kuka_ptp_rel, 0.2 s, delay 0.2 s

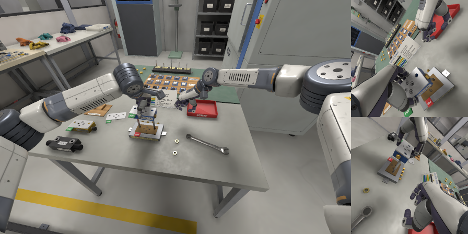R joints 104 27 -120 73 136 -42 -44, 645 -76 93, -1 0 -100, 36 93 0, 16, tips 17 25 107, 17 69 108, 6 44 74, -10 40 66, -22 39 60. L joints 82 34 -74 102 55 -89 42, 592 127 142, -4 24 -97, -96 27 11, 50, tips 16 -17 124, 21 -83 125, 4 -82 125, -13 -80 121, -27 -81 109. Torso joints 555. Base. Head -2 43. Camera 133 -3 532, 73 -3 -68, -4 -100 0

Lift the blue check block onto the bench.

R: PTP_REL {A1 0.00, A2 -0.06, A3 0.00, A4 -0.05, A5 0.00, A6 -0.02, A7 0.02}
R: GRIP(16.4)
L: PTP_REL {A1 0.63, A2 -0.07, A3 0.59, A4 -0.24, A5 0.65, A6 -0.68, A7 -0.45}
L: GRIP(35.3)
